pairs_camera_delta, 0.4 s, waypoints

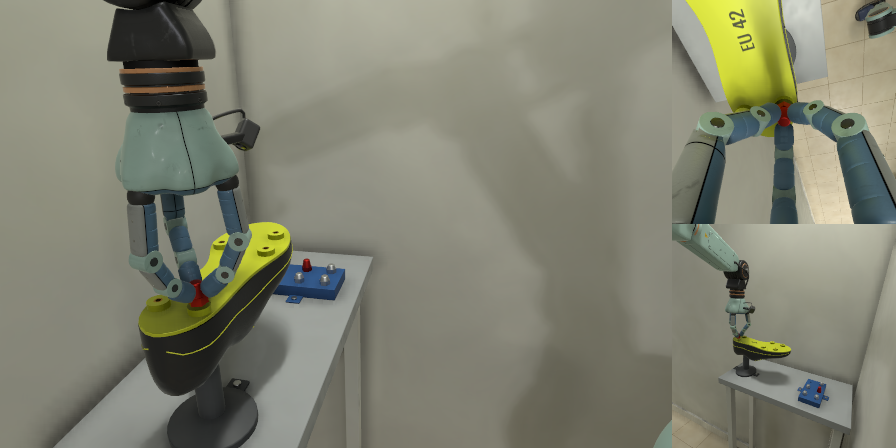R -125 50 390, 2 94 35, 53 29 -80, 8, tips 0 -12 146, 10 6 146, -10 6 146. Base. Camera 368, -3 -94 -34

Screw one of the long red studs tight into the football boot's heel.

position x=+0 y=+0 z=+0 rotation rx=+1.3 ry=+51.9 rz=+19.4 grip=-8 thumb thumb_x=+0 thumb_y=+11 thumb_z=-6 index index_x=-15 index_y=-8 index_z=-9 middle middle_x=+13 middle_y=-8 middle_z=-8 | base forward=+0 left=+0 turn_left=+0.0
